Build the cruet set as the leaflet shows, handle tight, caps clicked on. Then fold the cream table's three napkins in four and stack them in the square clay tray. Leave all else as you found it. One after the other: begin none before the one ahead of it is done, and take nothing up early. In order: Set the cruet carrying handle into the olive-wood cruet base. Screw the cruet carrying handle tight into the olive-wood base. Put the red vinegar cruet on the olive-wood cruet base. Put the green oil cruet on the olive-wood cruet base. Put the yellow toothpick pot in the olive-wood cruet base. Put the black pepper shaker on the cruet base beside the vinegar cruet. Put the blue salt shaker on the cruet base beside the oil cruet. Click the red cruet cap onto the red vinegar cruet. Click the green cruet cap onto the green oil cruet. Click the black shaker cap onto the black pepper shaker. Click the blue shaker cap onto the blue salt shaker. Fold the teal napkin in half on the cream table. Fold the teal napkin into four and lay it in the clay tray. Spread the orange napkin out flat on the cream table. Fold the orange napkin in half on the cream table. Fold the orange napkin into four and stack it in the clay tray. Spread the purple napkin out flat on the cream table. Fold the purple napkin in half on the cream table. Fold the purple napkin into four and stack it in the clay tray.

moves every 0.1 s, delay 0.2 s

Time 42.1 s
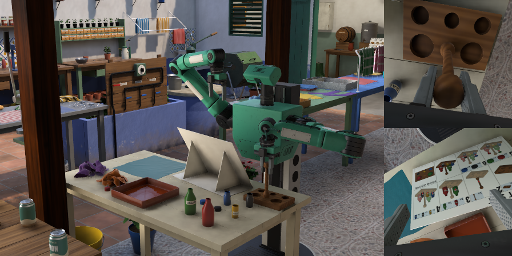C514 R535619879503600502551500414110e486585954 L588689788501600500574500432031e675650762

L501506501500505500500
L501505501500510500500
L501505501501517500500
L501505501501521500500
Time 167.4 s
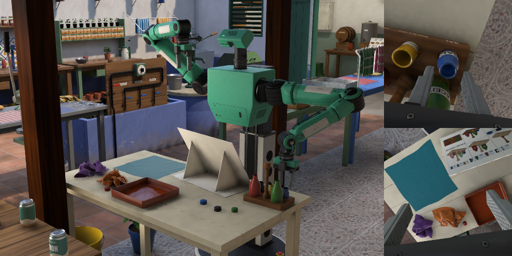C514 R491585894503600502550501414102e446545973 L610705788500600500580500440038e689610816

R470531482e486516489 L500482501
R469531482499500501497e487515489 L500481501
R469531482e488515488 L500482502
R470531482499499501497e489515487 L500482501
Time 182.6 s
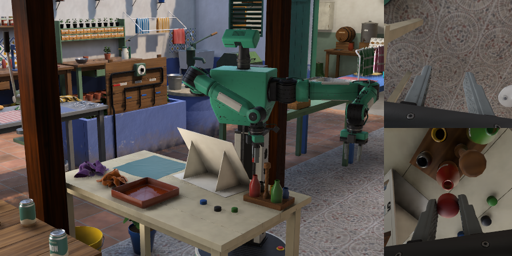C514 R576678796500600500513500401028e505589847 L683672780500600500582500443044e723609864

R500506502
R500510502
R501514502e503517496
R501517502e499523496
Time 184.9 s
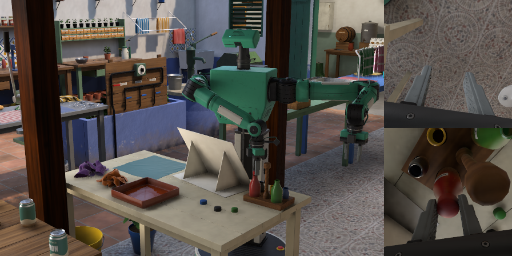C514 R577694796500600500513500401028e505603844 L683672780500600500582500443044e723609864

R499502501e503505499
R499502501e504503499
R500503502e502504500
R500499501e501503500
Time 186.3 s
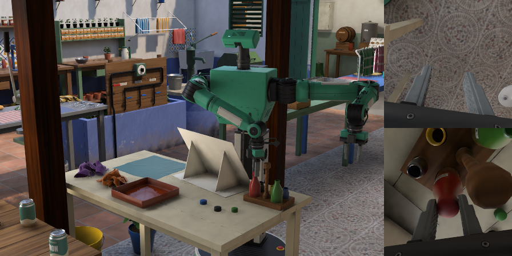C514 R577695796500600500513500401028e505605844 L683672780500600500582500443044e723609864

R499506501
R499506501
hold
R499505501
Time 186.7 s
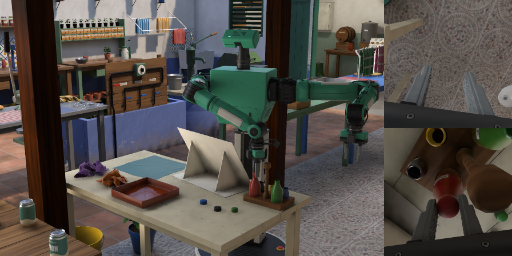C514 R577696796500600500513500401029e505606844 L683672780500600500582500443044e723609864

R499505502
hold
R499505502
R500506501
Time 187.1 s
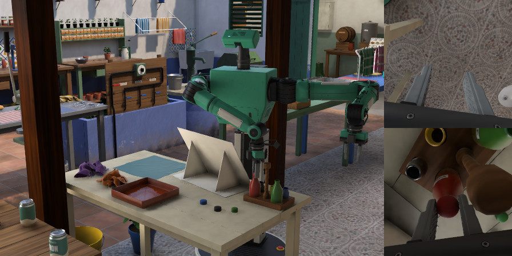C514 R577697796500600500513500401028e505606844 L683672780500600500582500443044e723609864

hold
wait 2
R500501501
R499502501
R499500502
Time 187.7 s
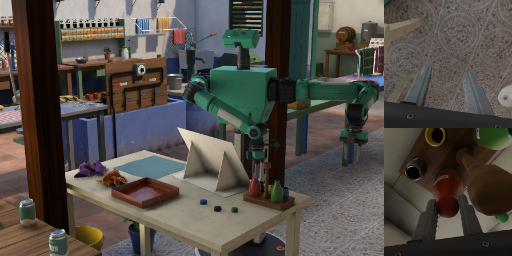C514 R577697796500600500513500401028e506606844 L683672780500600500582500443044e723609864

R499497503
R499494502
R499491501
R499490501
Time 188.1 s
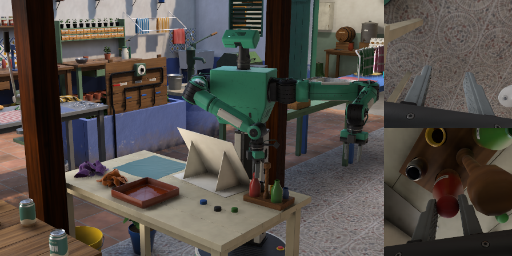C514 R577697796500600500513500401028e505606844 L683672780500600500582500443044e723609864

R499490502
R500491502
R500491501
R500491501
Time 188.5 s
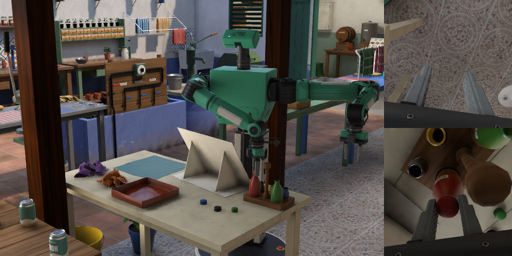C514 R577694796500600500513500401028e505604844 L683672780500600500582500443044e723609864

R499492501
R499494502
R499496502
hold
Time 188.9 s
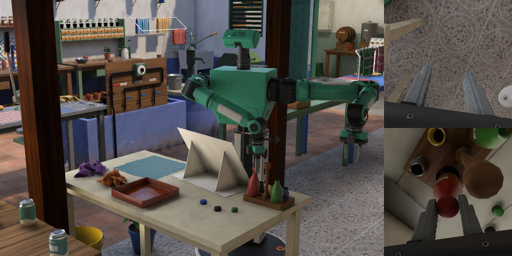C514 R577691796500600500513500401028e504602844 L683672780500600500582500443044e723609864

hold
hold
hold
R495495498
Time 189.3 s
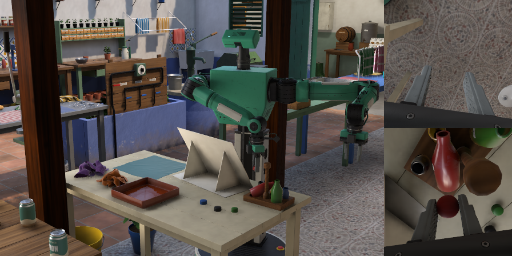C514 R577690796500600500513500401028e504602844 L683672780500600500582500443044e723609864

R490492494
R483492490500501497500
R478496489500501494500
R473501489501500490500
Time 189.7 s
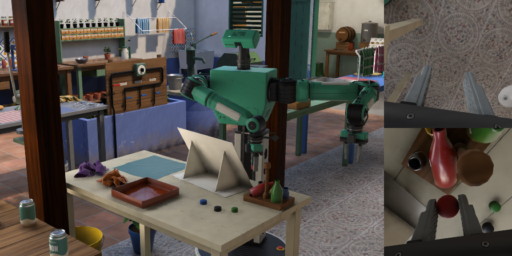C514 R574688794500600500513500401028e503601845 L683672780500600500582500443044e723609864

R472505491501500486500
R471507491501500484500
R470508491502500484500
R470508491502500484500
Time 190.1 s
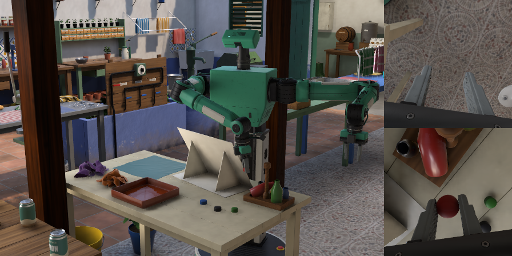C514 R564689789516599502512500401028e490605846 L682672780500600500582500443044e723609864

R471509491502500485500
R475513493501500486500
R481520495501501489500
R488528497500501494500
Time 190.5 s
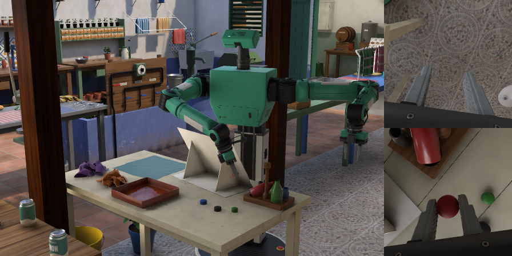C514 R552693785538593505513500401028e475617851 L683672780500600500582500443044e723609864

R494534499500500498500
R499538501
R500538501
R499535501
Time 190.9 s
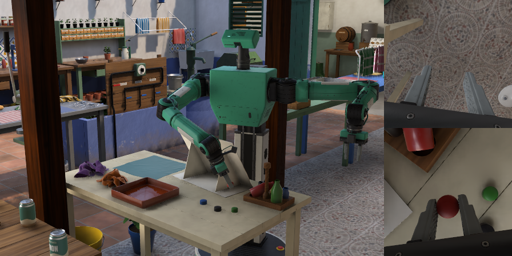C514 R547706783545589506512500401028e471628854 L683672780500600500582500443044e723609864

R499530502e512517499
R500523502
R500515501
R500507502
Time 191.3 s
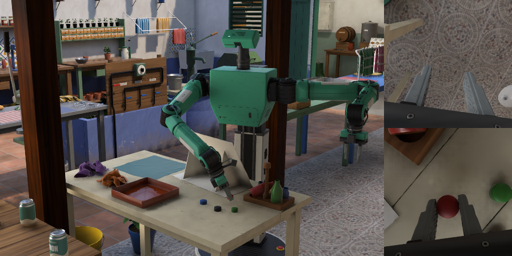C514 R547720783545589506512500401028e476637854 L683672780500600500582500443044e723609864

hold
R499499501
hold
hold
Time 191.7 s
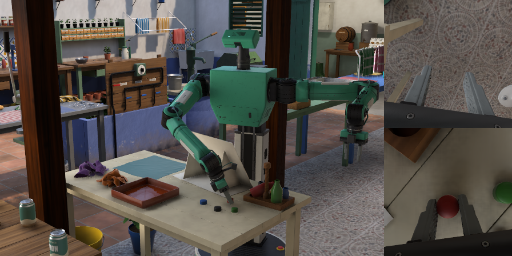C514 R547723783545589505512500401028e477640854 L683672780500600500582500443044e723609864

R500500501
R500502501
R500504501
R500504501
R500503502
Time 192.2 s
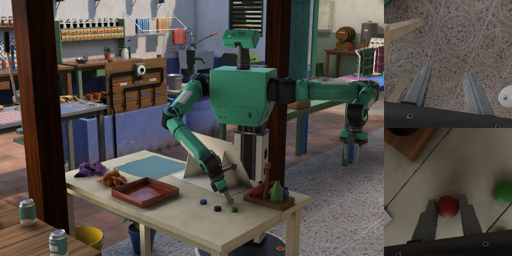C514 R547724783545589505512500401028e477640854 L683672780500600500582500443044e723609864

R499503502
R499504501
R500499501
R499499501
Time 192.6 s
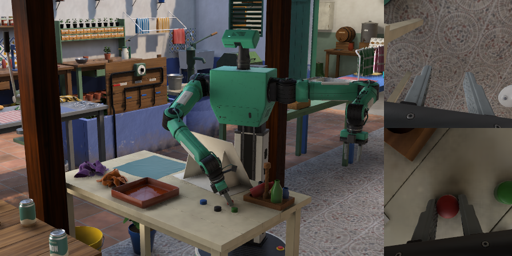C514 R547726783545589505512500401028e478641854 L683672780500600500582500443044e723609864

hold
hold
hold
hold
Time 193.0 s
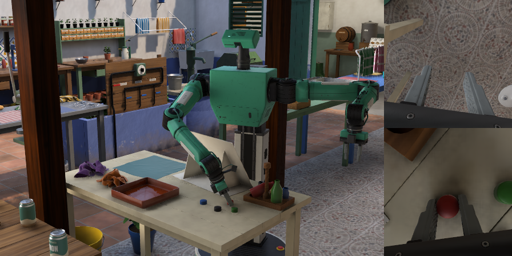C514 R547725783545589505512500401028e478641854 L683672780500600500582500443044e723609864

R500499502500500500514
hold
R499499501
hold
hold
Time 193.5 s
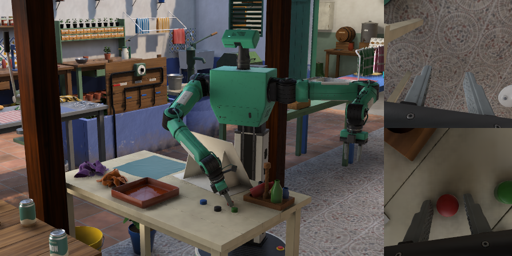C514 R547725783545589505512500401042e478641854 L683672780500600500582500443044e723609864

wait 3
R499498501
hold
hold
R500499501
hold
R500498501
R497492501 L496500503499501501500
R494484501 L491501504498503502500
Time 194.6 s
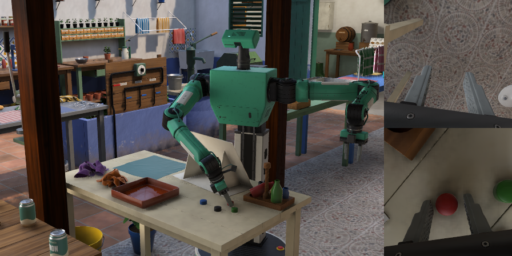C514 R547725783545589506512500401042e478641854 L683672780500600500582500443044e723609864

R490473500 L485501506498505503500
R487465500 L480502507497506504500
R483460501 L477504508496507505500
R482459503500499501500 L476504508496507506500
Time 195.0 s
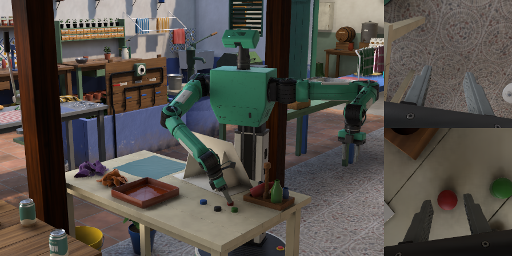C514 R545720782545589505512500401042e475638855 L679673781498600498580501440044e723609865

R478460505499497503500 L476503509496507506500
R475462507498495505500 L476503509496507506500
R472463509498494506500 L475504508496508506500
R472464510499494507500 L475504508496508505500
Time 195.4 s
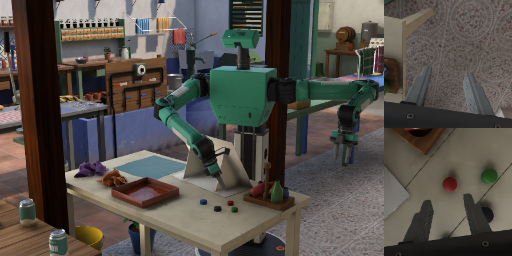C514 R537703783543590505514499401042e466627856 L670675784490599493573503432044e723608867

R471465510499495507500e486468507 L476504509496508505500
R471465510499495507500e487469508 L476504509497507506500
R471464510499494507500 L476504509497507506500
R471465510499494507500 L476503508496508506500
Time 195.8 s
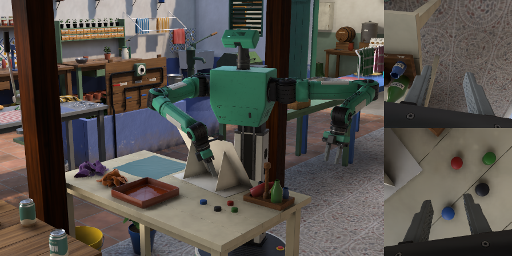C514 R526688786533594506522498402042e459615860 L659677786482598489565504424044e724608868

R471464510498494507500 L476503508496508506500
R471465511498494507500 L475504509496507506500
R470466512498494507500 L475504509496507505500
R470467514499494507504 L475503509496507505500
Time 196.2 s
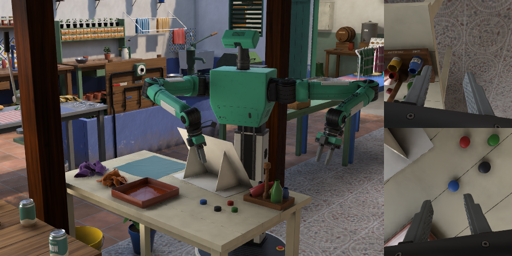C514 R514674790523597506530498405042e452603864 L650679789472595487556505417044e723609867

R469471518499495506500 L476503509496508506500
R468475523499496504506 L476503509496508506500
R468480528499497503500e478485527 L476503509496507506500
R468483530499497502505e478487529 L476503509496507506497e498505492
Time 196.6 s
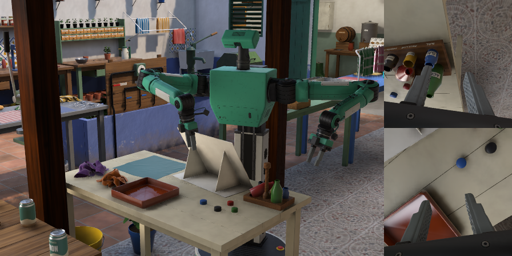C514 R501660795513599505538499407046e446594872 L639681792464592485546504411044e723609866

R468485531499497502500 L476505508496508505497
R469485531500497502505 L477506507496508505500
R469484530500497502500 L478507507497507506500
R469485530499497502504 L480508506497507506500
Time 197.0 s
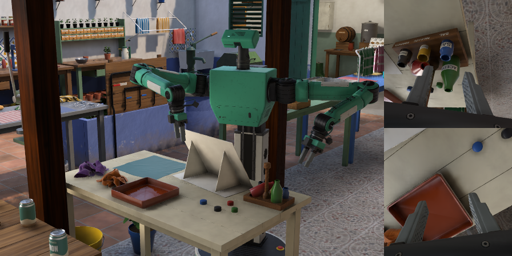C514 R488653806510599503542499409056e435588885 L629683795455588484536502407041e722610863

R469485531499497502500e483494534 L481508504498507507500
R468485531499497502505e485494534 L482509504498507507500
R468484531500497502500 L483510503499507507500
R468485531500497502505 L483511503499508507500
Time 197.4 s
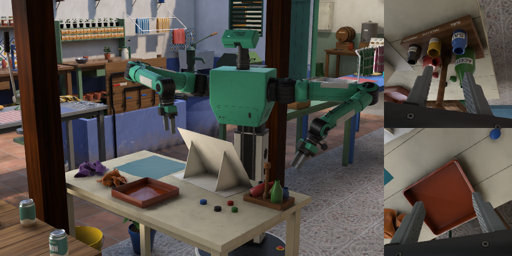C514 R477648817507600502545499411065e427586899 L622686797447584486527500404041e721611858

R468485530499497502500 L484512502499508507500
R469485530499497502504 L484512502499507506500
R471486529499498502500 L485511502499506506500
R474487526500498502500e494499529 L487510501499506506500
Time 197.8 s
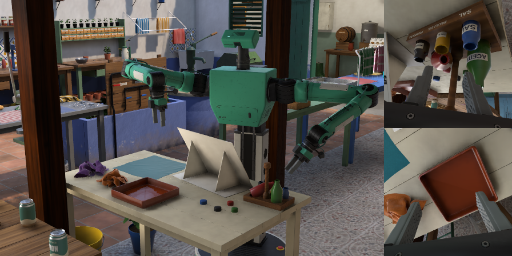C514 R461641830504600501550499413075e421586915 L614692797437577491515501401041e718613852

R480490520500498502500 L490508501499505504500
R487493514 L494505501499503503500
R493496508 L497502502
hold
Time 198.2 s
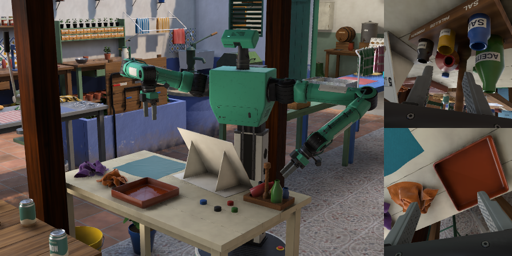C514 R450636841501600500553499415079e417586928 L608696798431572496506500400041e716615846

hold
hold
hold
hold
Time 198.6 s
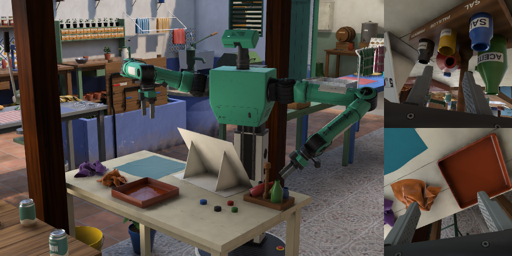C514 R449635842501600500553500415079e417587930 L607697798429571496505500400041e715615846

R501500501
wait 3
L498501500
L496503500
L493505500
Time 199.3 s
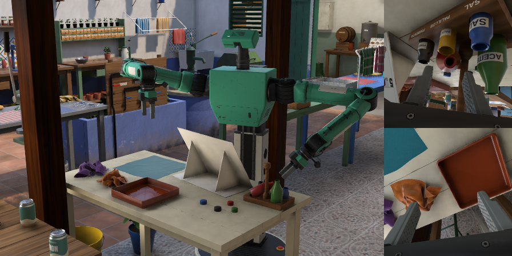C514 R449635842501600500553500415079e417586930 L607697798429571496505500400041e715615846

L492507500
L491508500
L491509499
L491508499
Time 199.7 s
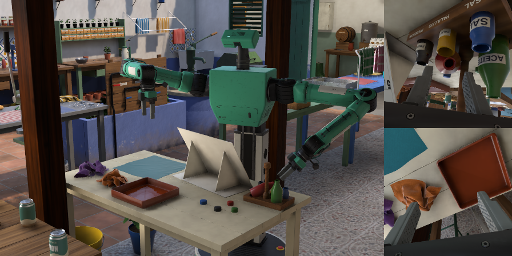C514 R449635842501600500553500415079e417586930 L605699797429571497505500400041e714617843

L492507500
L494505500
L496503500
hold
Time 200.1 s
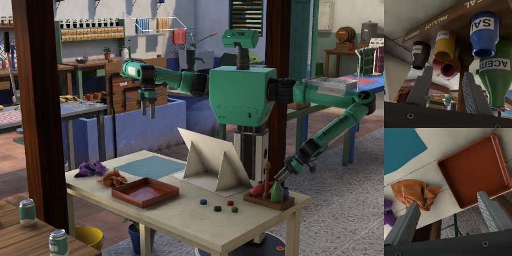C514 R449635842501600500553500415079e417586930 L601703796429571497505500400041e711619838

hold
hold
L499500501
L498501501
L497502501500500500497
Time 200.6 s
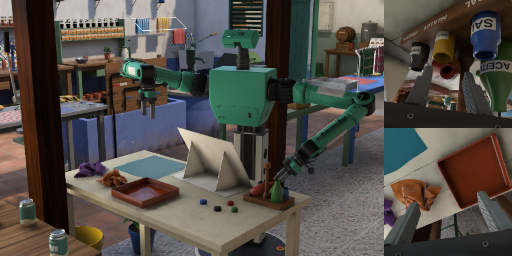C514 R449635842501600500553500415079e417586930 L600704796429571496505500400041e710619837

L497503501
L496503501
L496503501
L496503501
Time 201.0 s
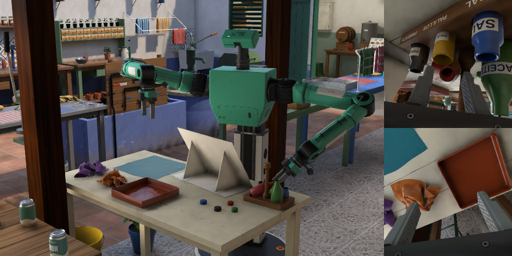C514 R449635842501600500553500415079e417586930 L599705796429571497505500400038e709620836

L496503501
L496503501500500500497
L496503501
L497502501
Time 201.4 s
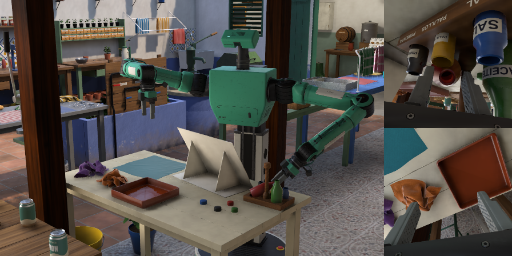C514 R449635842501600500553500415079e417586930 L597707796429571496505500400038e708621834

hold
hold
hold
L501499501
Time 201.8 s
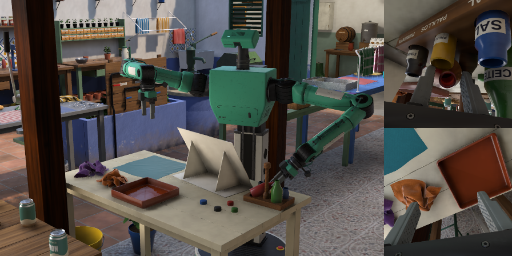C514 R449635842501600500553500415079e417586930 L596708796429571497505500400035e707622833

L502499501500500500465
hold
hold
hold
hold
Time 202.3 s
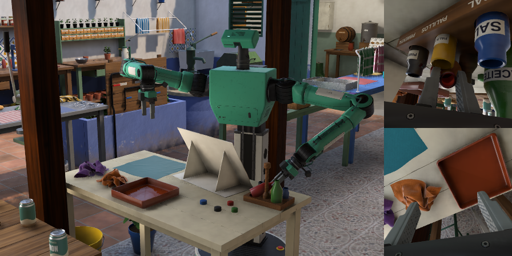C514 R449635842501600500553500415079e417586930 L596708796429571497505500400022e707621834

hold
L500497501500499498500
L500495501500499496500
L499493501500500494500e496495494
L499492501500501493500e494494492
L499491501500500492500
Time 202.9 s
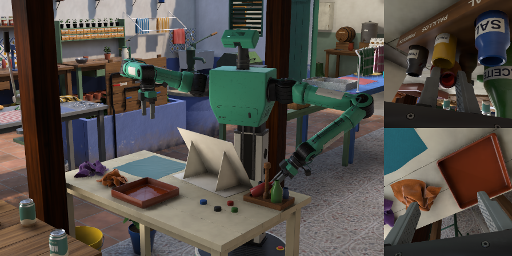C514 R449635842501600500553500415079e417586930 L596707796432573496506500400022e707621833

L499491502500500491500
L499491502500500491500
L500491501500500491500
L500491502500500491500
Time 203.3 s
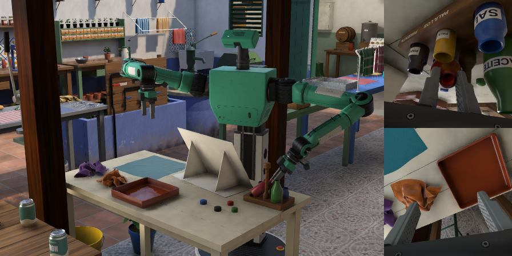C514 R449635842501600500553500415079e417587930 L596704796441580497506500400022e706619831

L500490501500500491500
L499489502500500491500
L499487502500500491500
L499485501500500491500
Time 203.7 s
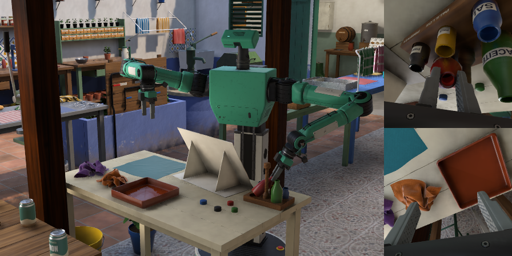C514 R449635842501600500553500415079e417587930 L596701796452588497506500400022e704618828

L499484501500500491500
L499484502500500491500
L499484502501500491500
L499484502501500491500
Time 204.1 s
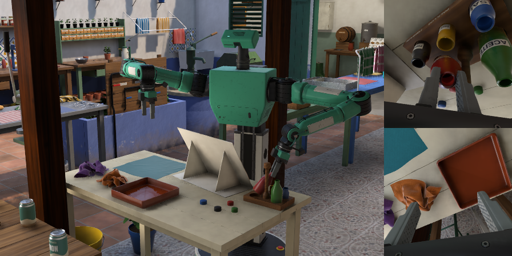C514 R449635842501600500553500415079e417587930 L596695797464593497506499400022e700616824

L500484501500500491500
L500484502500500491500
L499483502500500491500
L498483503500500491500
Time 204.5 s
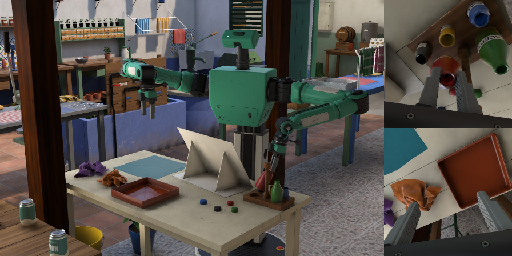C514 R449635842501600500553500415079e417587930 L595689797477597498506500400022e696614820

L498483503500500491500
L498484504501500491500e481490486
L498483504501500491500e480488486
L499483504500500491500
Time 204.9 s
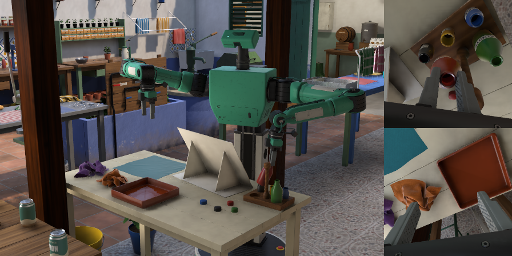C514 R449635842501600500553500415079e417587930 L595682798490600499506499400022e690611815

L498483504500500491500
L496485504500500491500
L494487503501500490500
L490491502501500491500
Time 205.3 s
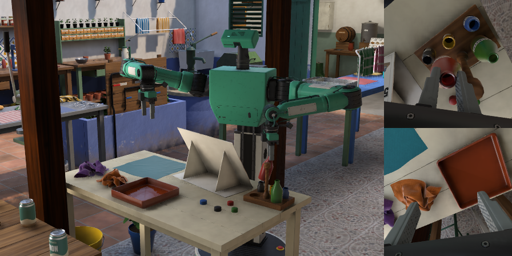C514 R449635842501600500553500415079e417586930 L594676799503600500506499400022e683607810

L487494501500500492500
L485497501500500492500
L484499501500500492500
L484501500500500493500
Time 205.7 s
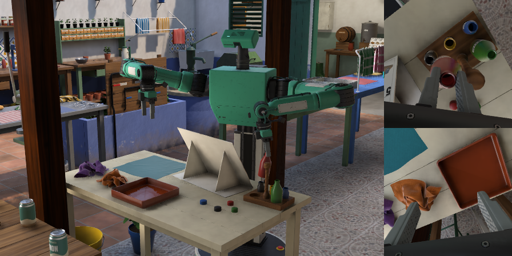C514 R449635842501600500553500415079e417586930 L590672800517599501506500400022e673603804

L485503499500500493500
L486506497500500495500e473498491
L488509496
L489511495500500499500
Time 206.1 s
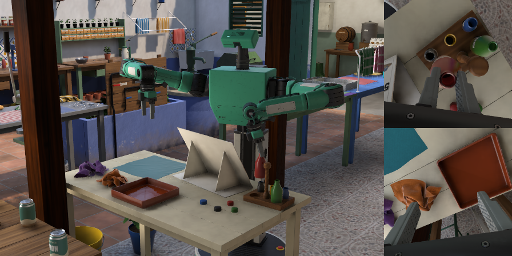C514 R449635842501600500553500415079e417586930 L583673799527596501506500400022e659602798

L491512495500501498500
L493514496
L495515497
L497515499
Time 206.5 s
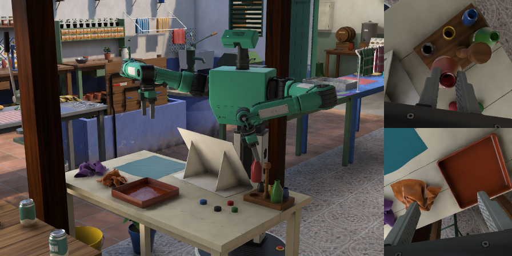C514 R449635842501600500553500415079e417587930 L578677797531595502506500400022e651604795

L499513500
L501511501
L501507501
hold
